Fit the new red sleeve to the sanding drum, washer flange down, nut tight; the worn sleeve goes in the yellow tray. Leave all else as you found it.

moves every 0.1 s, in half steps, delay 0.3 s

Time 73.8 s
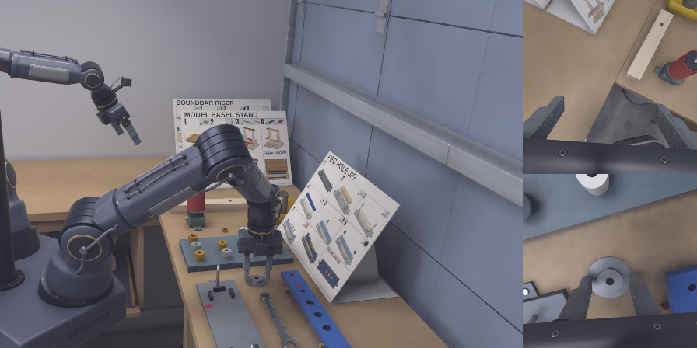C520 R514684554500600500599500512044e491579494 L408624652539587532564500423110e314561601

R498500498500500500460
R500500498500500500460
R500498498500500500460
hold
R498498500500500500461
hold
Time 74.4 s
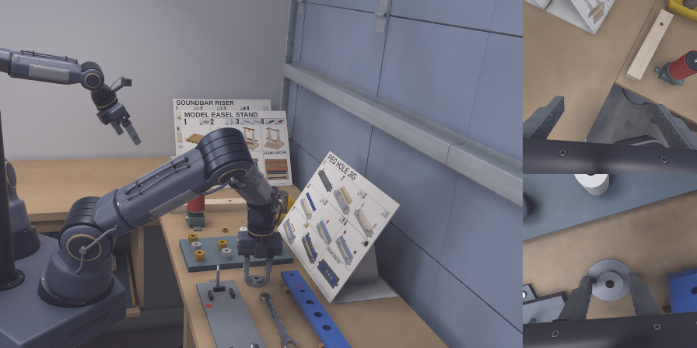C520 R514685554500600500599500512044e492581494 L408624652539587532564500423110e314561601

hold
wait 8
R498482498
R498460498
R498432498
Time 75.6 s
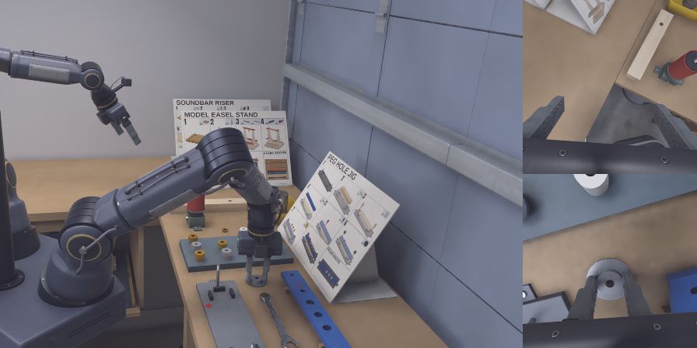C520 R514685554500600500599500512031e492581494 L408624652539587532564500423110e314561601

R498410500
R498396498
R498392500
R496392504e464466489
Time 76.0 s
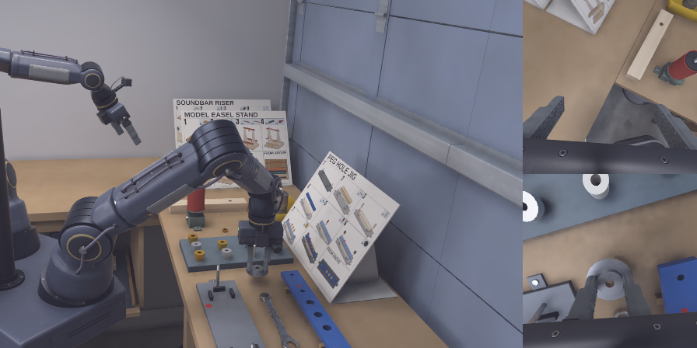C520 R514675554500600500599500512031e489577492 L408624652539587532564500423110e314561601

R489396516e470474497
R473412541e485484515
R456434568e499496532
R443462588e516508547
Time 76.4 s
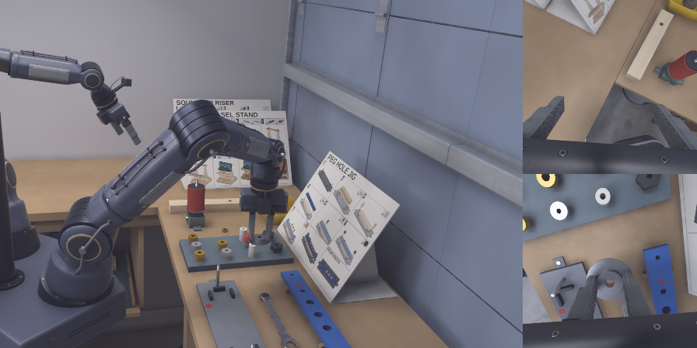C520 R514652555500600500599500512031e480568490 L408624652539587532564500423110e314561601

R437486594
R436498598
R434500602
R436498600
